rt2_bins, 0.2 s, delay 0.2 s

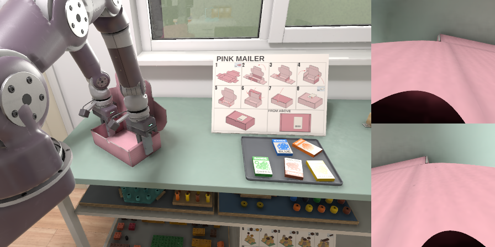R 450 -74 32, -2 -8 -100, -20 -98 8, 14. L 492 136 22, 3 7 -100, -19 -98 -8, 15. Base. Camera -47 -510 524, 74 42 -52, 47 -88 -4

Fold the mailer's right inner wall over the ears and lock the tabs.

0 128 128 127 128 129 127 229 128 128 128 128 128 128 229 128 128 128
